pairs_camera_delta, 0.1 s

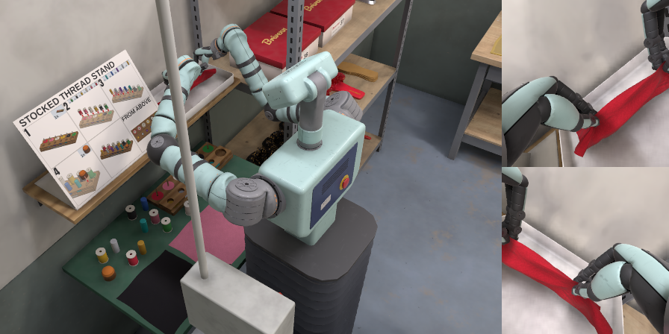R -189 -342 1834, -27 77 58, -79 -52 32, 0, tips 12 31 105, 18 43 106, 1 42 106. L -264 -273 1766, 2 49 87, 78 54 -32, 0, tips 14 -33 105, 18 -42 105, 4 -38 105. Base. Camera 1544, -2 -71 -71

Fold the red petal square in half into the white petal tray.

R: position x=-1 y=-1 z=+0 rotation rx=+0.5 ry=-0.3 rz=+0.3 thumb thumb_x=+4 thumb_y=+28 thumb_z=-13 index index_x=-2 index_y=-18 index_z=-9 middle middle_x=+3 middle_y=-9 middle_z=-5 | L: position x=-1 y=-1 z=+0 grip=+1 thumb thumb_x=+3 thumb_y=-28 thumb_z=-14 index index_x=-2 index_y=+17 index_z=-9 middle middle_x=+0 middle_y=+8 middle_z=-6 | base forward=+0 left=+0 turn_left=+0.0
